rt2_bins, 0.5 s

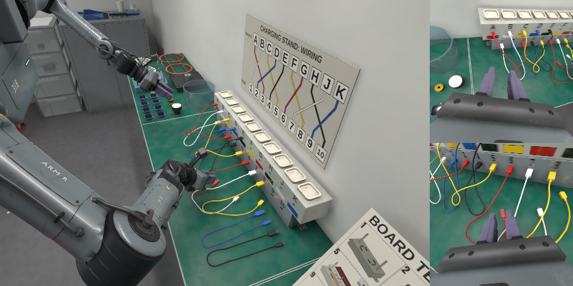R 501 -50 59, 67 39 -64, 50 -87 0, 21. L 464 352 187, 72 -25 -64, -33 -94 0, 30. Base. Camera 294 -663 713, 27 74 -61, 94 -34 1

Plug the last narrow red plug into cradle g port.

0 146 137 99 127 128 137 198 128 128 128 128 128 128 174 128 128 128
